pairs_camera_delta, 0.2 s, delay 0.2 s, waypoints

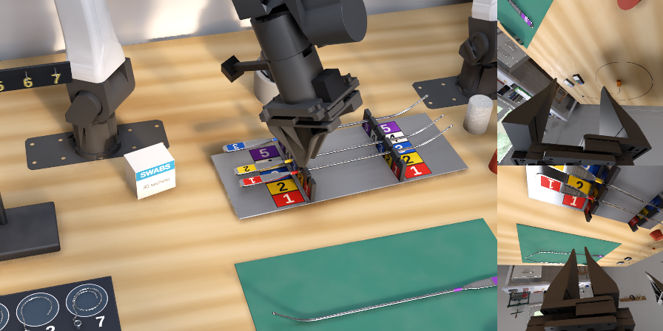R 69 -13 1027, 37 83 42, 63 -56 55, 16. L 431 -31 1058, 11 97 21, 58 -23 78, 75. Camera 785, 3 -74 -67

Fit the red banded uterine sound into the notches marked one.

R: position x=+29 y=-11 z=+58 rotation rx=-13.8 ry=-32.0 rz=-20.0
